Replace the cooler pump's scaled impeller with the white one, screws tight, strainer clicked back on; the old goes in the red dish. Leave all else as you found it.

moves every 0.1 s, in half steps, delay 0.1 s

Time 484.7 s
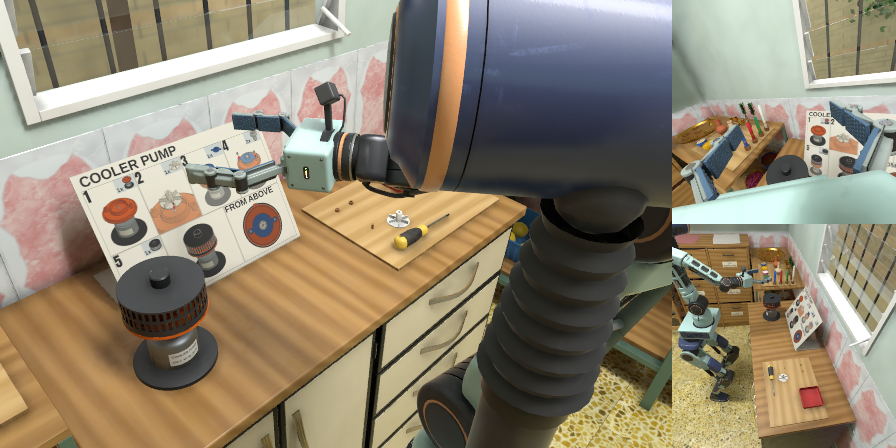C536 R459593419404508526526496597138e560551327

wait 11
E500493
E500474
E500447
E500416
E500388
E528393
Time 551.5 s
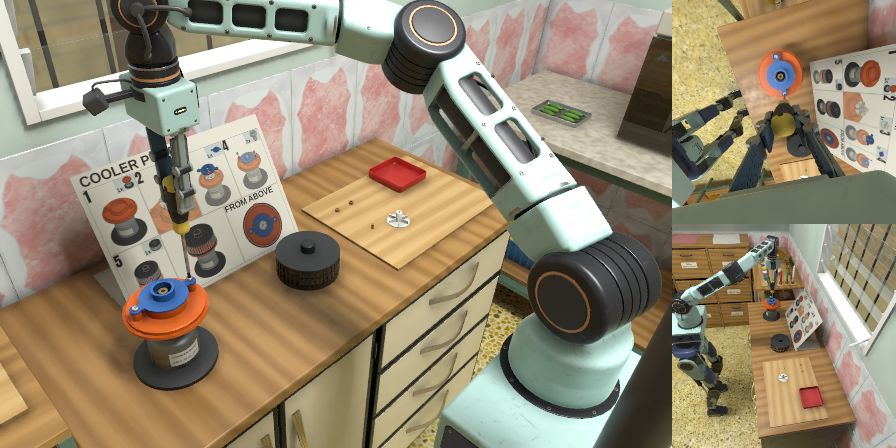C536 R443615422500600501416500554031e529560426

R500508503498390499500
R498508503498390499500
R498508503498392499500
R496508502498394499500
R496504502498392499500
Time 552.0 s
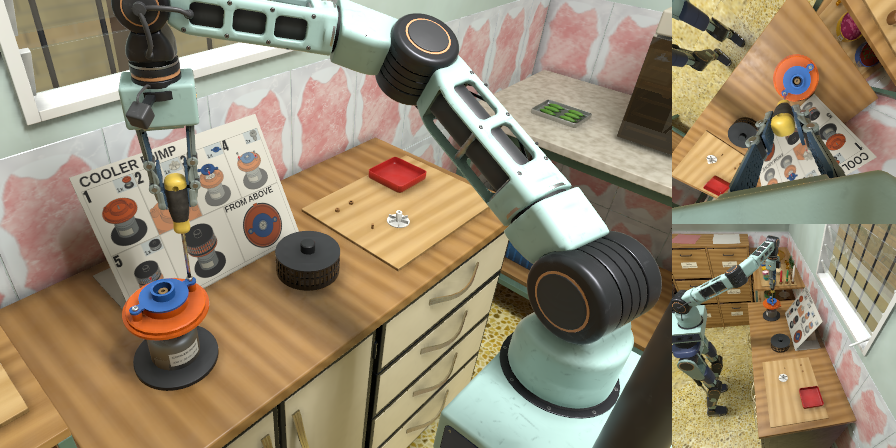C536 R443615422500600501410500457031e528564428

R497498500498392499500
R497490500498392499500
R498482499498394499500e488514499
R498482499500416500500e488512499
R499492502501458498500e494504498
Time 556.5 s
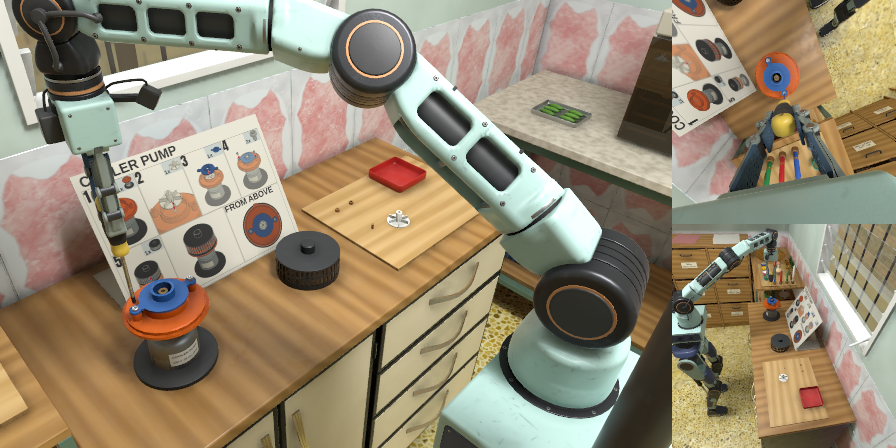C536 R424614404500600500554500416031e511554399

hold
R502500501
hold
hold
R500500500500506500500
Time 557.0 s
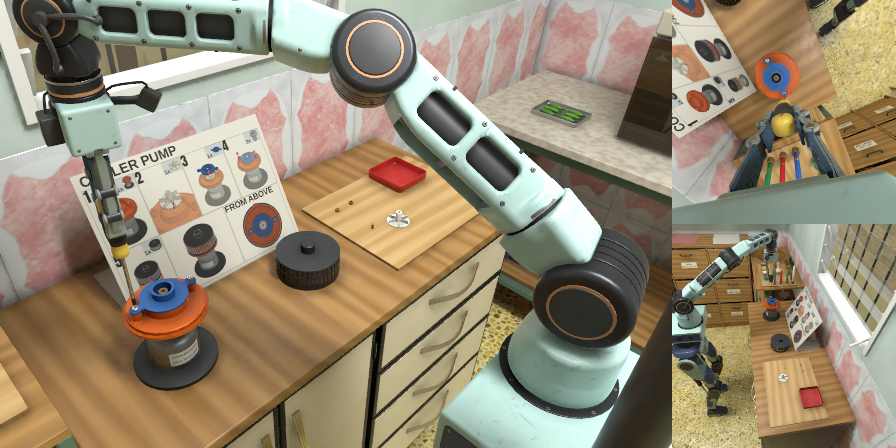C536 R424614404500600500554500416031e511554400

R500504497500510500500
R500512497
R500520500500494500500
R502516501500456500500
R500512500501414498500
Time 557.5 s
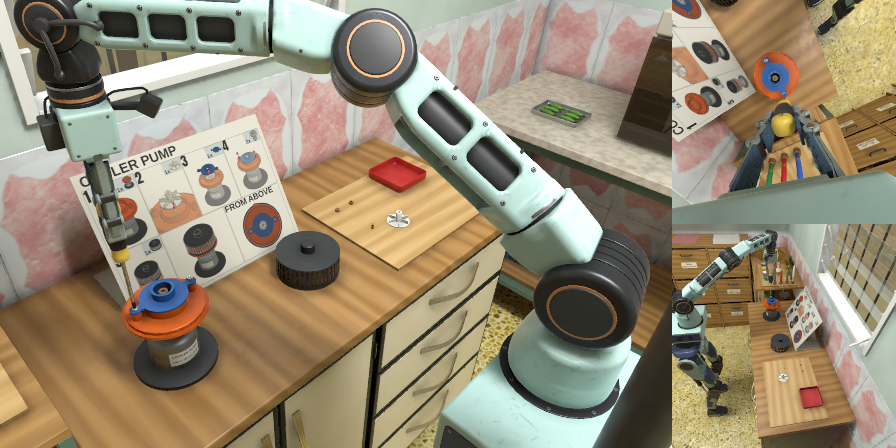C536 R424616404499600500561501421031e512554401

R497510498500394497500
R500508497500392497500
R501508498500388497500
R501508498500390497500
R501508498500390497500
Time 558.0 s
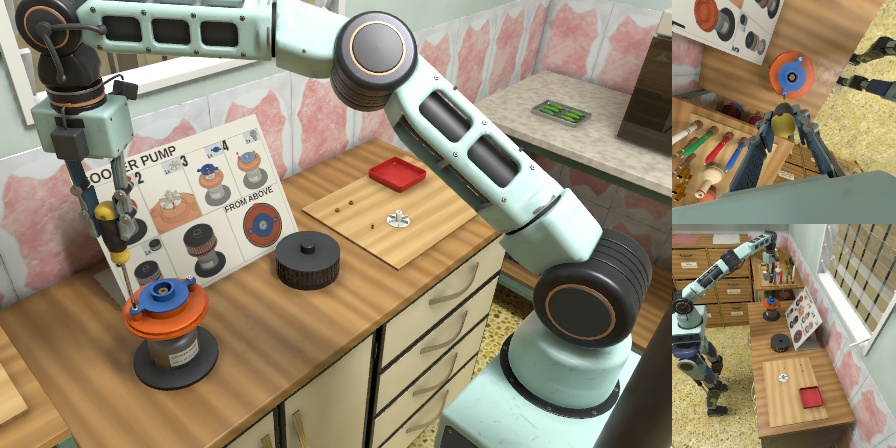C536 R424616403500600501600500509031e511557403

R501508498500390497500
R501508498500390497500
R502508501500392497500
R502508501498392499500
R502508501498390499500
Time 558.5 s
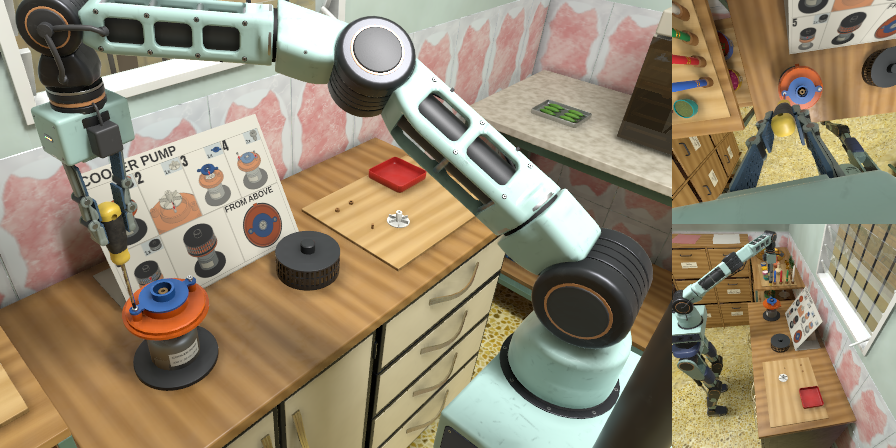C536 R425616403500600500545500589031e512559406

R500508500500388497500
R500508500500390497500
R502508501498392499500
R500508503498392499500
R499508502498390499500
